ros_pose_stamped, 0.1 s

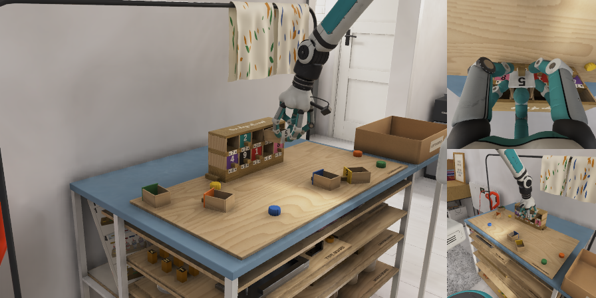R 628 -164 139, 29 -3 -96, 84 49 23, 42, tips 0 -35 146, 33 -11 146, 21 22 147, 12 -17 93, -27 -12 147. Base. Camera 83 1043 487, 51 -80 -30, -84 -54 1
pose: {position: {x: 0.6281, y: -0.1640, z: 0.1394}, orientation: {x: 0.501, y: 0.853, z: 0.058, w: 0.133}}
gripper: {position: 0.0416}
thumb: {thumb_x: 0.0000, thumb_y: -0.0348, thumb_z: 0.1462}
index: {index_x: 0.0327, index_y: -0.0109, index_z: 0.1463}
middle: {middle_x: 0.0214, middle_y: 0.0219, middle_z: 0.1474}
ring: {ring_x: 0.0123, ring_y: -0.0171, ring_z: 0.0931}
little: {little_x: -0.0271, little_y: -0.0119, little_z: 0.1470}
base: {forward: 0.0000, left: 0.0000, turn_left: 0.000}

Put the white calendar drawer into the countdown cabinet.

pose: {position: {x: 0.6394, y: -0.1618, z: 0.1384}, orientation: {x: 0.527, y: 0.837, z: 0.056, w: 0.140}}
gripper: {position: 0.0266}
thumb: {thumb_x: 0.0000, thumb_y: -0.0351, thumb_z: 0.1458}
index: {index_x: 0.0335, index_y: -0.0108, index_z: 0.1465}
middle: {middle_x: 0.0154, middle_y: 0.0239, middle_z: 0.1464}
ring: {ring_x: 0.0122, ring_y: -0.0171, ring_z: 0.0934}
little: {little_x: -0.0271, little_y: -0.0079, little_z: 0.1460}
base: {forward: 0.0001, left: 0.0000, turn_left: 0.000}
